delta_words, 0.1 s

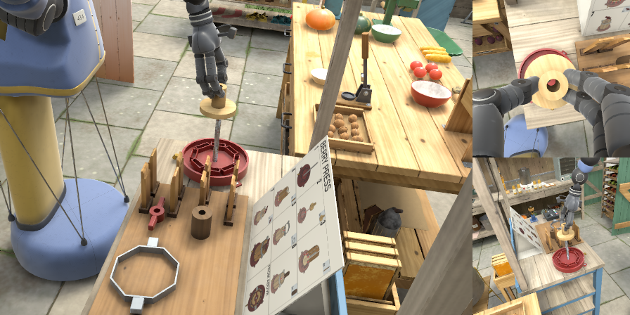R 9 556 1109, 32 94 -13, -32 -2 -95, 28, tips 0 -25 176, 15 26 178, -15 25 178. Base. Camera 1689, 6 58 81, 99 -10 0

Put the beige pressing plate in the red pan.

R right 3 down 4 away 5 tipaway 0 close 14t500518493i500486496m500486496 B500500500
